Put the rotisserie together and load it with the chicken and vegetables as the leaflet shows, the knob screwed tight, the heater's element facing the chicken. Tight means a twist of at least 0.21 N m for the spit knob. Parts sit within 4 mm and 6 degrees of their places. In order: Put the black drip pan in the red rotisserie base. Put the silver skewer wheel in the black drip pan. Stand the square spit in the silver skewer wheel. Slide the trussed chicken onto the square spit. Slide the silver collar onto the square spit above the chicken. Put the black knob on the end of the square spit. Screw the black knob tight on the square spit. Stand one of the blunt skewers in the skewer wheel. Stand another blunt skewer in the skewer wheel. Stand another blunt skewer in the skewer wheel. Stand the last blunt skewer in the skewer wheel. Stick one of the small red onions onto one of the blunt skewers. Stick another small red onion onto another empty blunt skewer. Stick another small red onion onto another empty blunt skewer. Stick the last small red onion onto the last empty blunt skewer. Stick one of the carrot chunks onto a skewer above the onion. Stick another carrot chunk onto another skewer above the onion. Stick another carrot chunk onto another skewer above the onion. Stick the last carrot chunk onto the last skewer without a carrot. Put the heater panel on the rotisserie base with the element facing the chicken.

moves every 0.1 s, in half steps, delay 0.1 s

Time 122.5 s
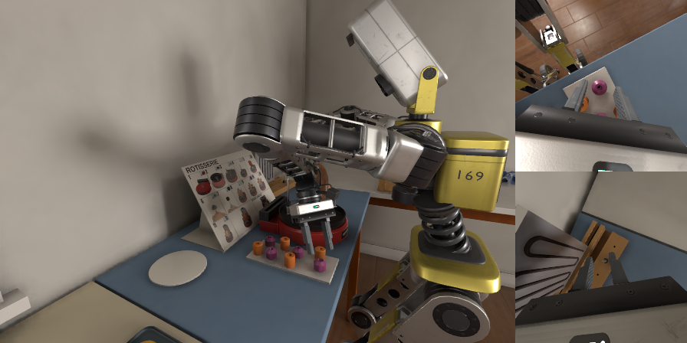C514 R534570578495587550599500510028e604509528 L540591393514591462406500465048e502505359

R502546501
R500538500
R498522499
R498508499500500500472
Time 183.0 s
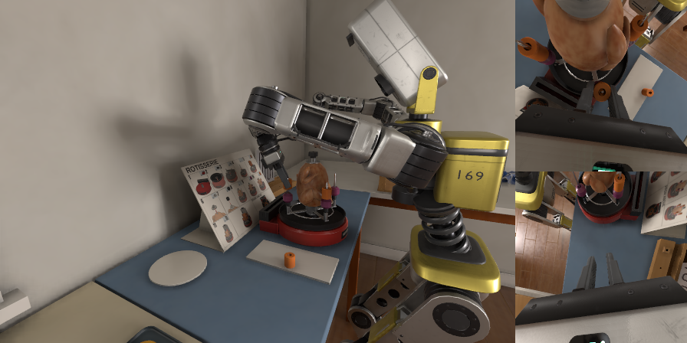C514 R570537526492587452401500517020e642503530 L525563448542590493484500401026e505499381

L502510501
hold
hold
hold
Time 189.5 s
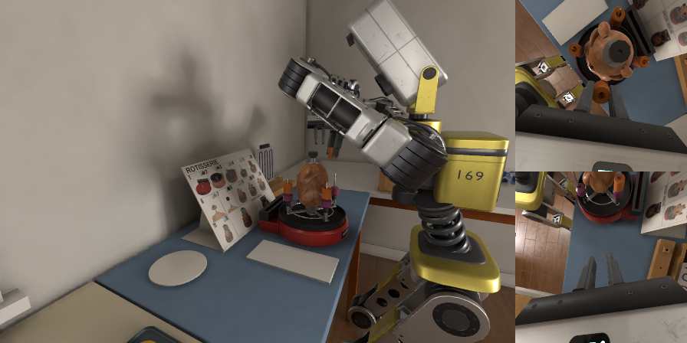C514 R570537526492587452401500517020e642502530 L564540456480598495479500598026e527482405

L516542521501514498500
L507522511
hold
L500500500
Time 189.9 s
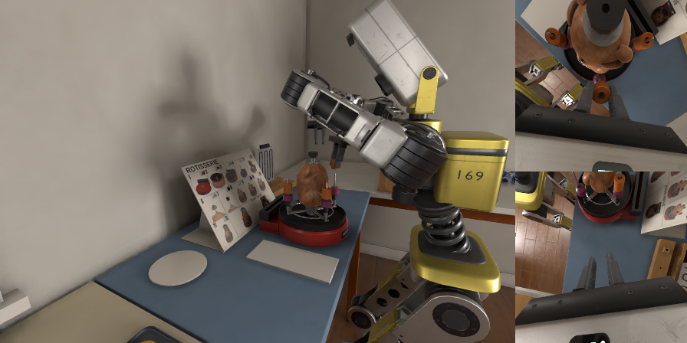C514 R570537526492587452401500517020e642502530 L568550461480598498490500600026e528487411

hold
L500500500
L501506498499500502500
L501512498500500503500
L501514498
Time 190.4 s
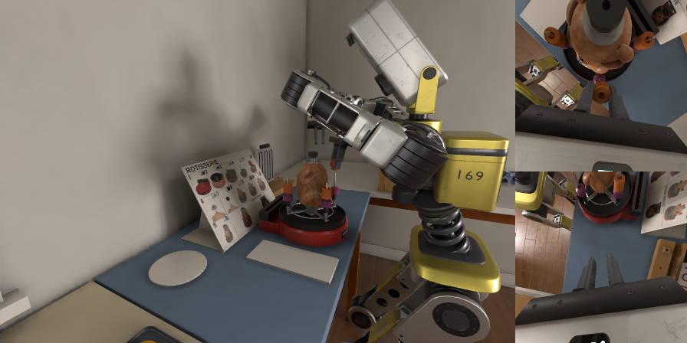C514 R570537526492587452401500517020e642502530 L568551461479598498490500600026e529487412

L500514500
L500516500
L500518500
L500530500
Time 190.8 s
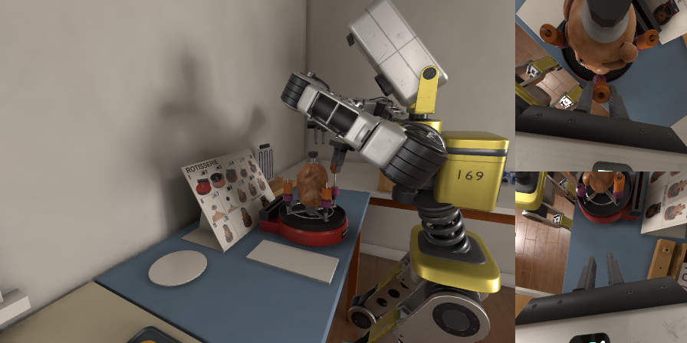C514 R570537526492587452401500517020e642502530 L568554461479598498490499600026e529489412

L500540500
L500542500e502512510
L500538500e504510508
L500530500
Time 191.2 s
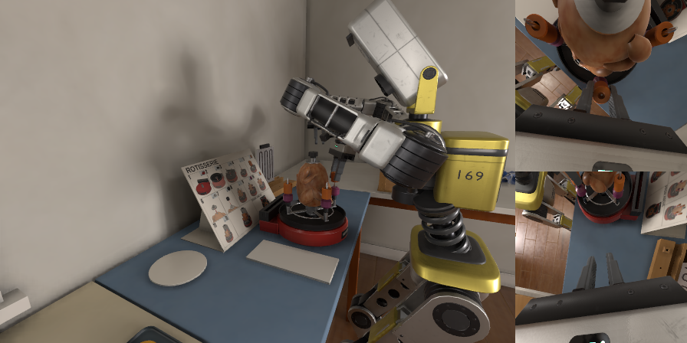C514 R570537526492587452401500517020e642503530 L568562461479598498490500600026e528491414

L500520500
L500510500
hold
hold
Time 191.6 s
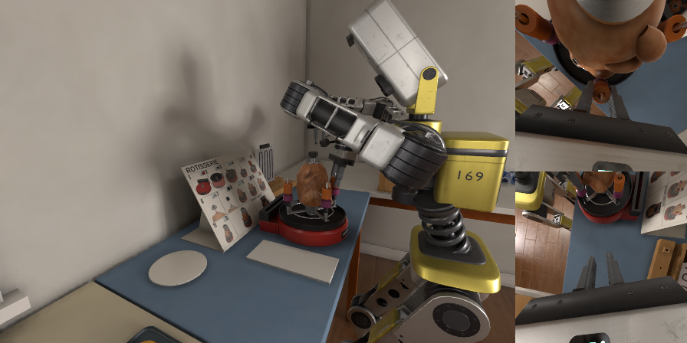C514 R570537526492587452401500517020e642503530 L568566461479598499490499600026e528493415

hold
L500498500499500502518
hold
L500500500500500500500
hold
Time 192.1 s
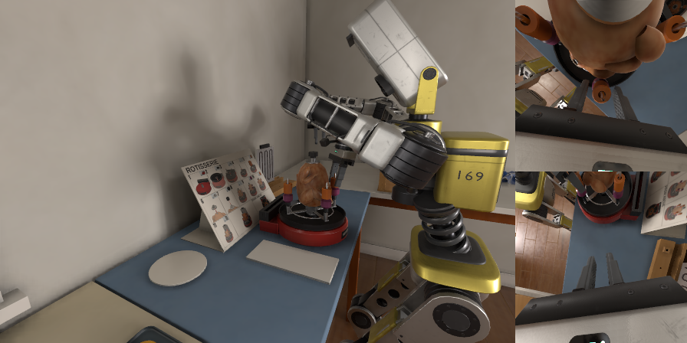C514 R570537526492587452401500517020e642503530 L568566461478598498490500600044e529493415

R509504505504492501518 L503488500
R526512513510480503500 L510462500
R539518519518472507500 L509440495
R548522523522464508500 L501428486
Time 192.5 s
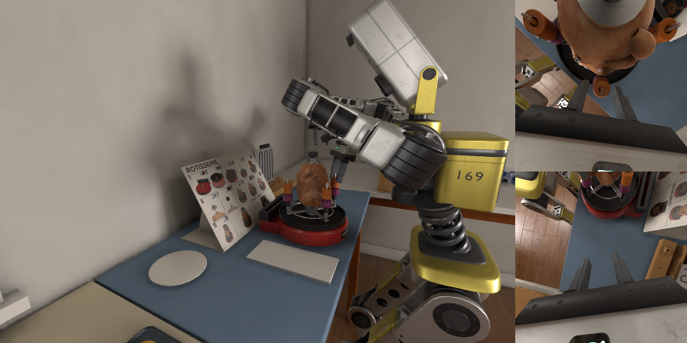C514 R574539528495590456400498507038e643503530 L569561461478598498490500600044e529491415

R550524527523460506500 L488422470
R550524527523460506500 L475422454
R548524526522460508500 L464432440
R550522527524460509500 L458444431
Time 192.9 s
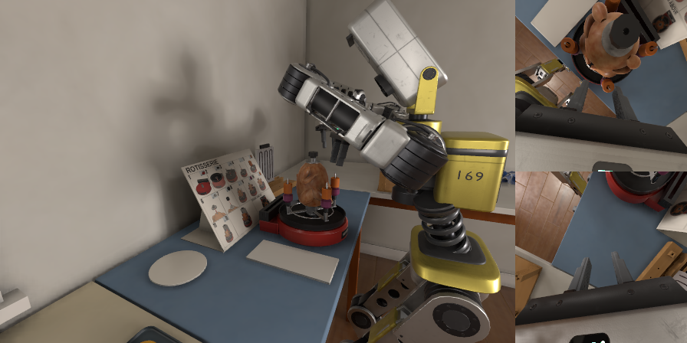C514 R585544534500596472403493476038e650508530 L565544453478598499490499600044e526484406

R550522527525460507500 L455460422
R548522526523460506500 L451478417e458494412
R546522526523460506500 L447490413e457502406
R544522525522462508500 L447494413e460512403
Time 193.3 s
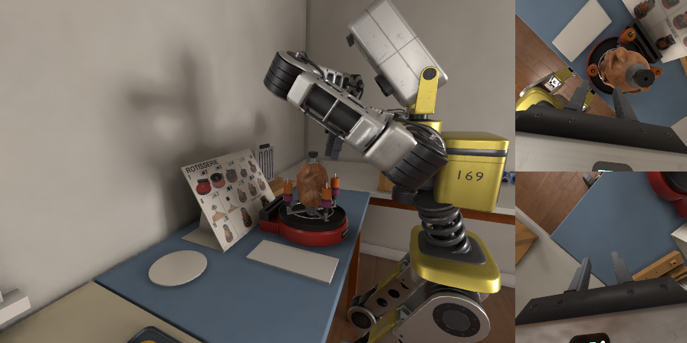C514 R595549540500599490415495447038e660517528 L555536436478598499490499600044e517481388

R539518521519468505500 L447496413e465522400
R530514517515476504500 L447498413e473526396
R517508511509486502500 L451498417e482528398
R506504505504494501500 L456496426e490530407
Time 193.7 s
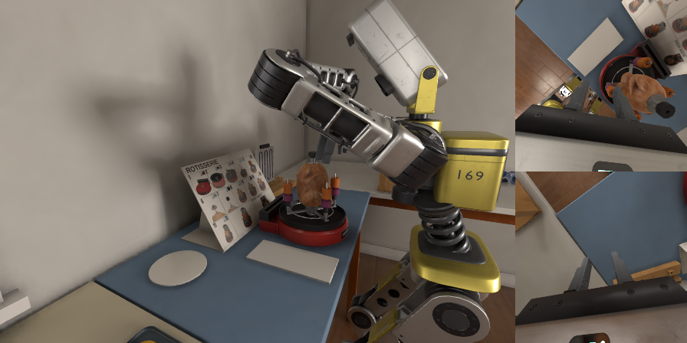C514 R603553545497600502429499430038e668526524 L544535417478598499490499600044e510485366

L464498440e496528422
L473498457
L483498473
R500500500 L493500489
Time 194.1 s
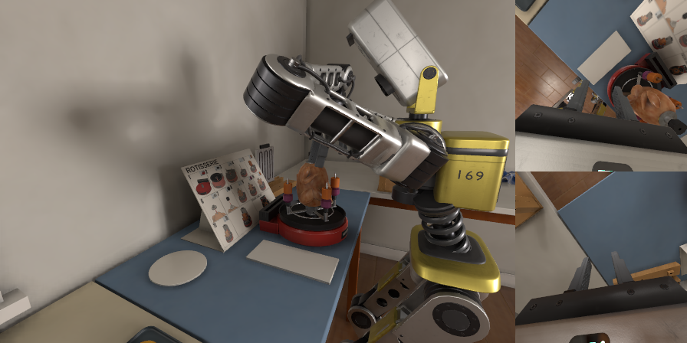C514 R603553545496600504430500428038e669527524 L537534405478598499490499600044e508491348

hold
hold
R500496500 L500496500
R500484500e499486502 L500486500e500484500
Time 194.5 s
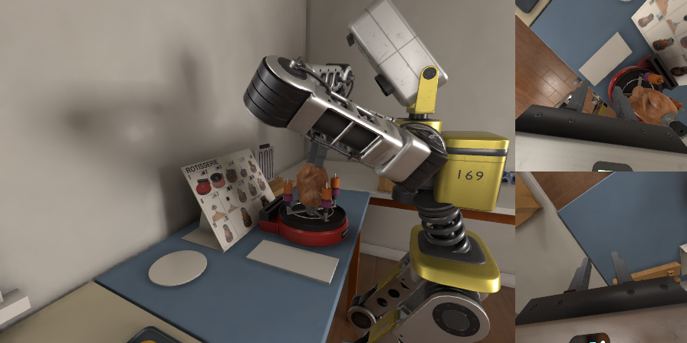C514 R604553545497600504430500429038e669527524 L536534404478598498490500600044e508492346

R500470500e500470500 L500470500e500468500
R500458500e500458500 L500458500e500458500
R500450500e499454502 L500450500e502454501
R500448500e497452503 L500448500e502452501
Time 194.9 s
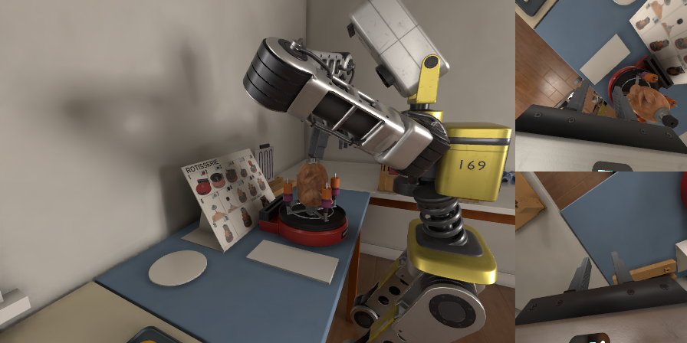C514 R603545545497600504430500429038e669521524 L536527404478598498490500600044e509486346

R500452500e499454502 L500452500e502454501
R500456500e500456500 L500456500e500456500
R500458500e500458500 L500458500e500456500
R500456500e500456500 L500456500e500456500
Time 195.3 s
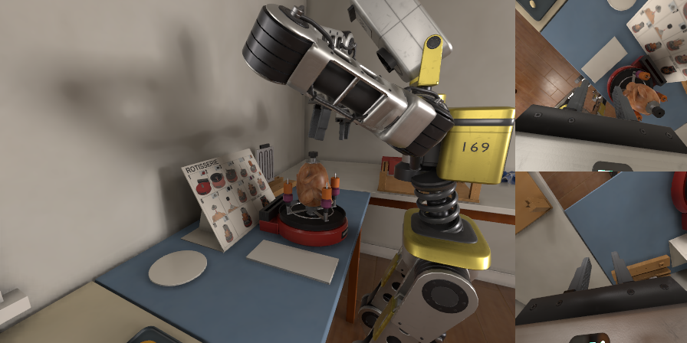C514 R603535545497600504430500429038e668511524 L536516404478598498490500600044e509476346

R500460500e501458498 L500460500e500458500
R500472500e504462498 L500470500e497462500
R500486500 L500486500e497480500
Le500494500
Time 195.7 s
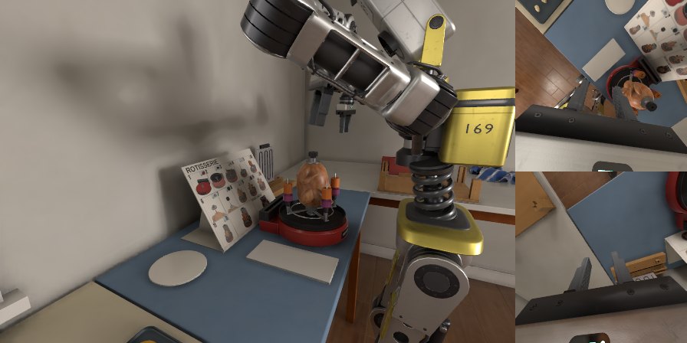C514 R603527545497600504430500429038e668502524 L536508404478598498490500600044e509467346

hold
R500498500
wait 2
R500500500 B500500504
B499500513
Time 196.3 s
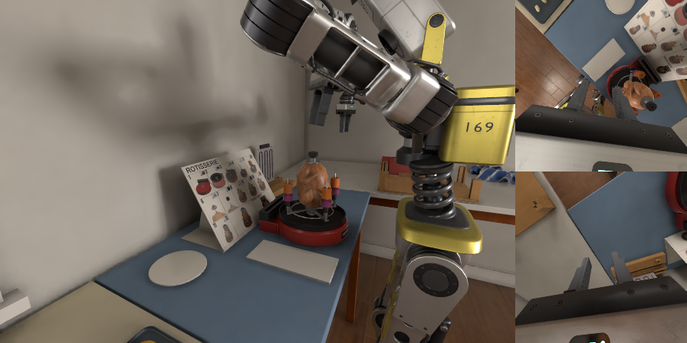C514 R603527545497600504430500429038e669501524 L536509404478598498490500600044e509466346

B498500524
R498500499 B497500534
B497500544
B497500552
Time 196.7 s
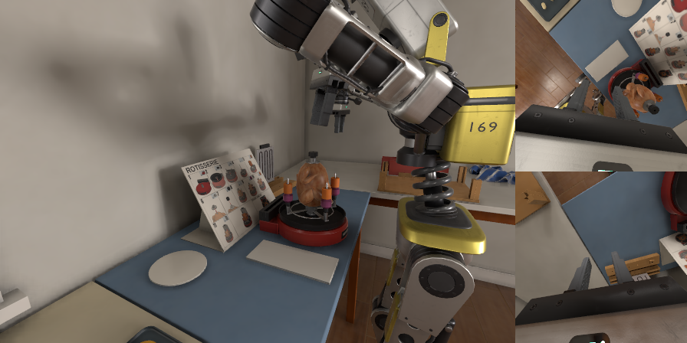C514 R595527544496600503435500424038e661501527 L537508399478598497483500599044e513466339

R498498499 B496500560
R498498499 B495500566
L501500498 B495499572
R500500500 L501500498 B495499575
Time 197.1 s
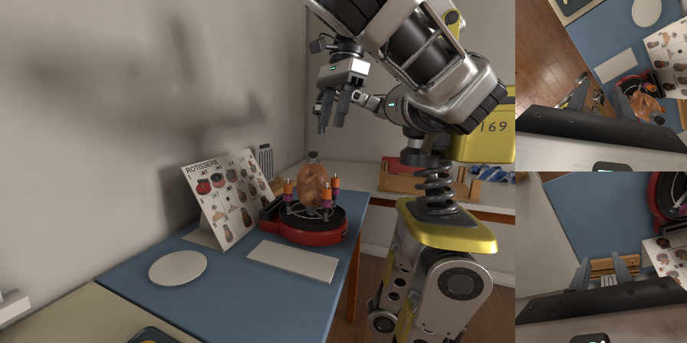C514 R572527537496600503450500414038e640501533 L541508385479598493466500594044e528466321

B494500577
B494500578
B495500577
R500500500 B495499575
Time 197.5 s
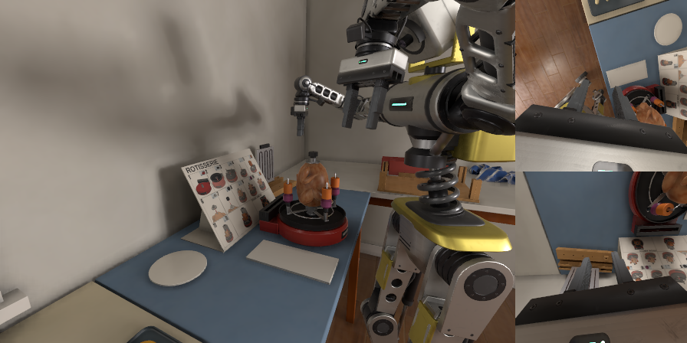C514 R544527523496600502471500404038e612501535 L551509367482598488445500583044e553466303

B495499571
B495500565
B496500558
B496500551
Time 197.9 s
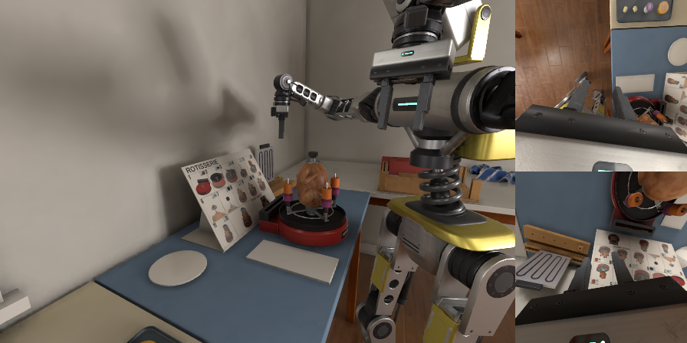C514 R522527504495600501493500400038e585501531 L563508354485598485428500569044e579466292

B497500543
B498500533
R502500501 B499500522
B499500512
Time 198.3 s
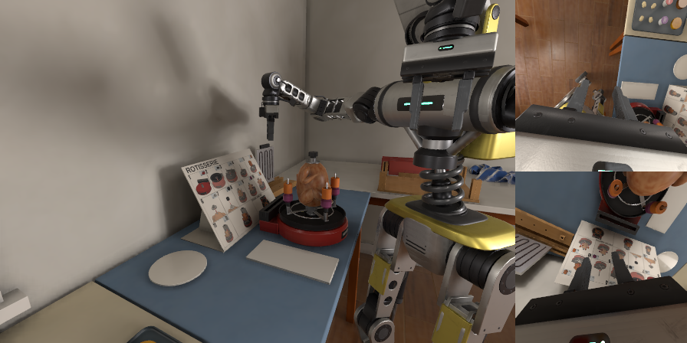C514 R511527490495600500506500400038e570501525 L571508347487598483419500559044e596466287

R500500503 L499500502
hold
hold
R500500500
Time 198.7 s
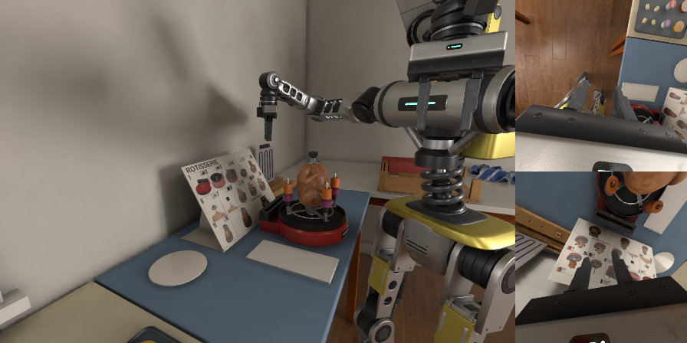C514 R510527489495600500508500400038e568501524 L573508346487598482418500557044e598466287

hold
hold
R500504526503492497500
R500508554505484491500
R501510575504480488500
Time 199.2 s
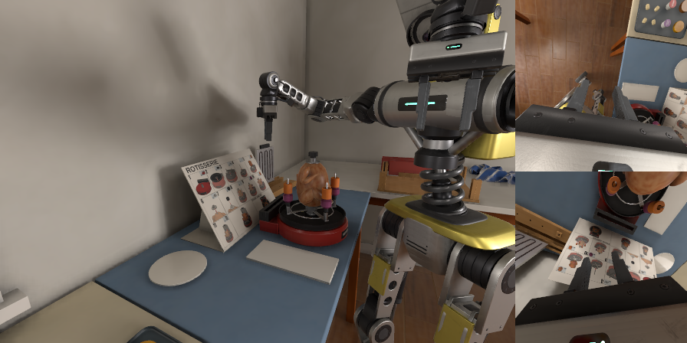C514 R510528491496600500511501401038e569502524 L572509346487598482418500557044e598466287

R501512585507478488500e513500506
R501514591508476486500e515486507
R502514597510474485500e511482506
R501512598508472486500e505486504
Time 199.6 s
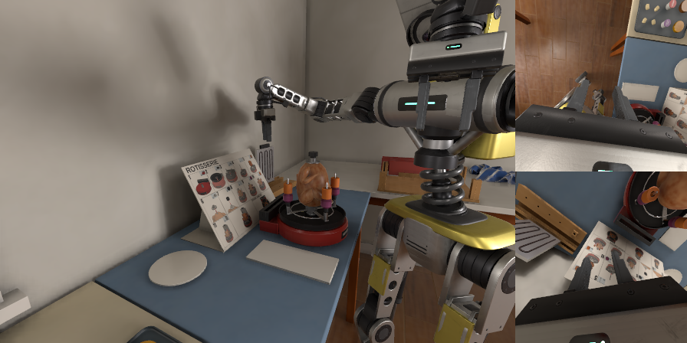C514 R510530509505600505527503404038e571501525 L572508346487598482418500557044e598466287

R501512601508472486500e499492502
R500514602510472485500e492494501
R498514604511470486500e487494497
R498512604511470486500
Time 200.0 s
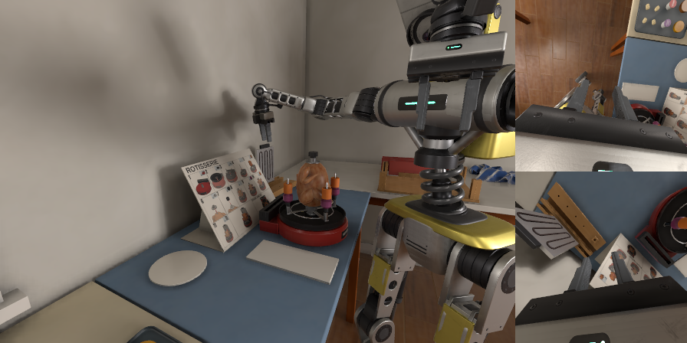C514 R510533531515598513547504412038e571499525 L573509346487598482418500557044e598466287

R498512604510470485500
R498514604510470485500
R498514604511472486500
R498510598511474486500
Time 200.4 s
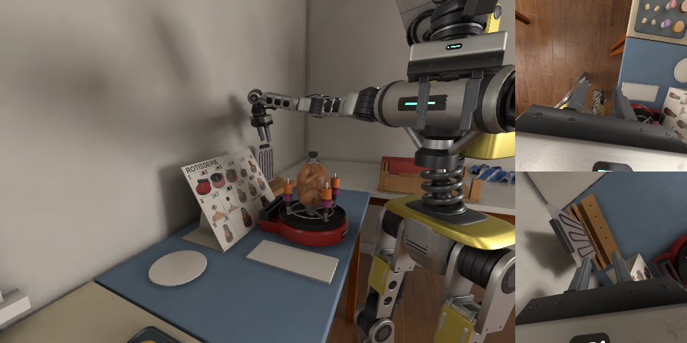C514 R510536554522595523566503425038e567497524 L572509346487598482418500557044e598466287

R497508587510476488500
R496508569508480491500
R497506552505484494500
R498502532505490497500
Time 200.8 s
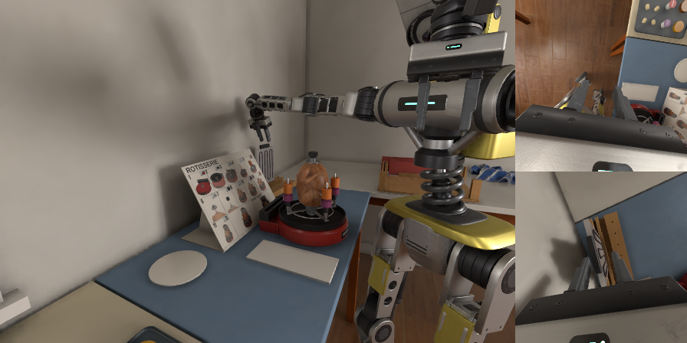C514 R510538572526591532578500438038e559496520 L572509346487598482418500557044e598466287

R497500513
hold
hold
R500504500
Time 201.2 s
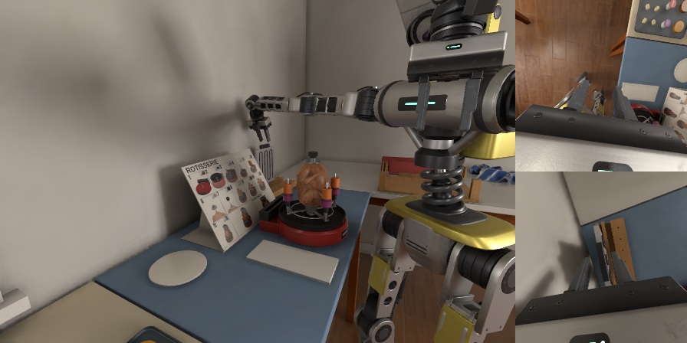C514 R510539576526590535581500441038e557495519 L572509346487598482418500557044e598466287

R500518500
R498534499
R500542500
R500542500
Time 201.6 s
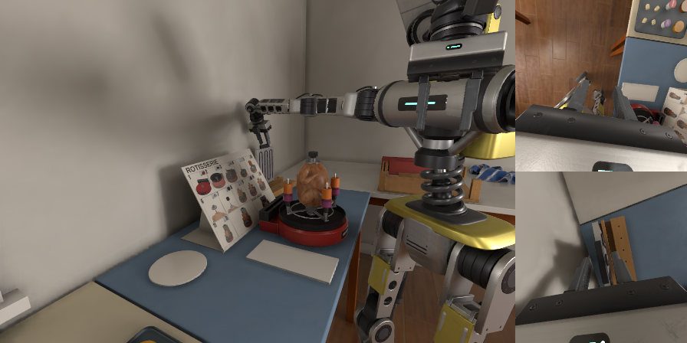C514 R510544576526590536581500441038e557496519 L572509346487598482418500557044e598466287

R500530500
R498514499
hold
R500500500
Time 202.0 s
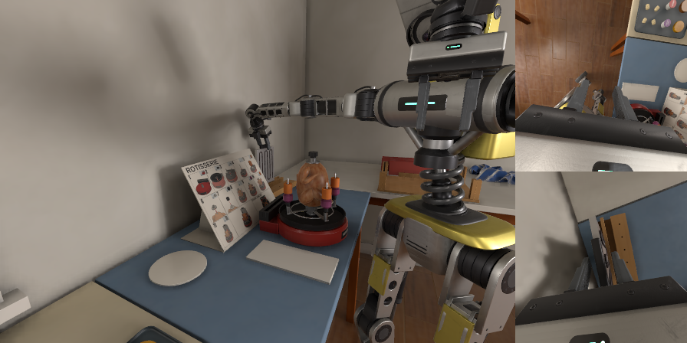C514 R510549576526590535581500441038e557497519 L572509346487598482418500557044e598466287

R500500500500500500462
hold
hold
hold
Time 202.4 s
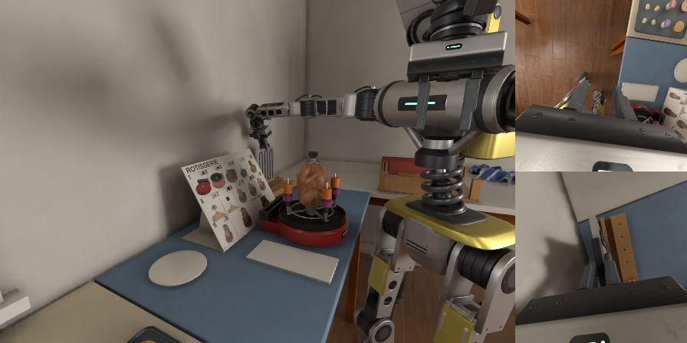C514 R510549576526590535581500441014e557497519 L572509346487598482418500557044e598466287

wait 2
R499474502
R500448500
R503430497
R511426493
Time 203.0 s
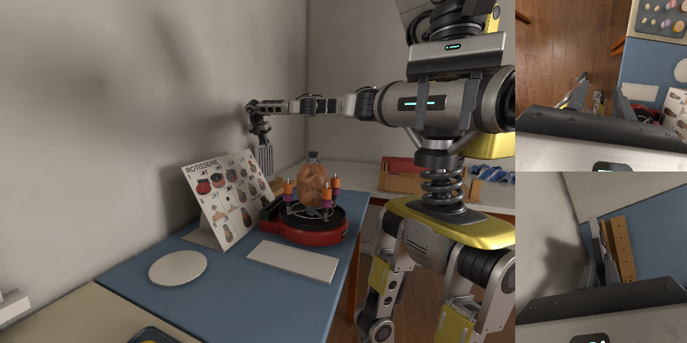C514 R510542576526590535581500441014e557497519 L572509346487598482418500557044e598466287

R529440480
R549458465500498500500
R554470464
R541478471
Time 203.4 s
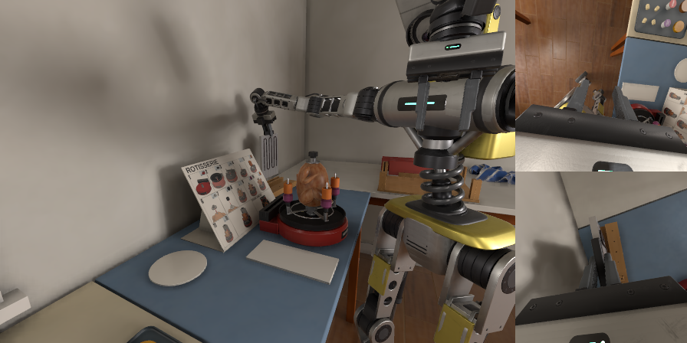C514 R517531571526590536581500442014e566497523 L572508346487598482418500557044e598466287

R529486477
R525488479
R526486480500498500500e537488509 Le501500498
R526486480e539474509 Le501500498
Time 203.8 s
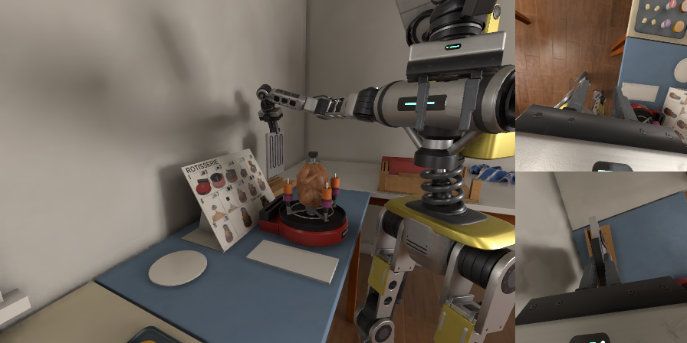C514 R524528566525590536581500442014e575499526 L572509346487598482418500557044e598466287

R534480464500498500500e549466506
R545472438500498500500e566456504
R542470416500496500500e562446499
R528476402498496499500e541446494
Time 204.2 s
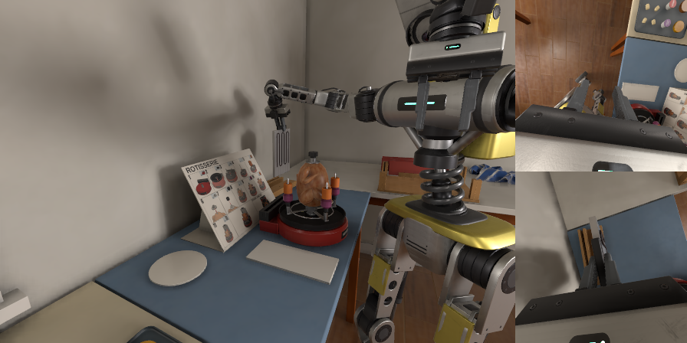C514 R532523556524590537583501444014e587492528 L572509346487598482418500557044e598466287

R507484395498496499500e515458494
R493492394500496500500e492466494
R483498394500496500500e475470493
R479500396498496499500e461472491
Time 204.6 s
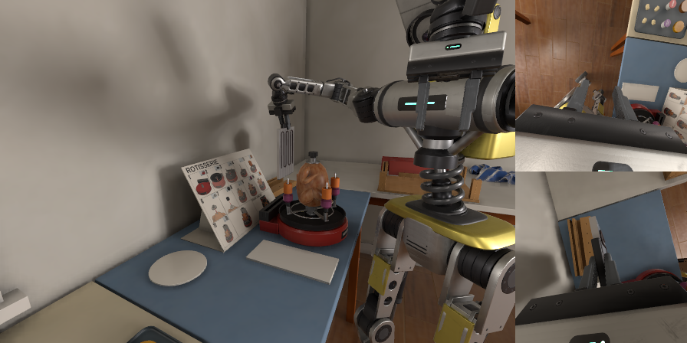C514 R533520534523590538585501447014e591482526 L572509346487598482418500557044e598466287

R476502396498496499500e452480492
R473506396500496500500e439486490
R471510405e436490487
R474512420e442494486
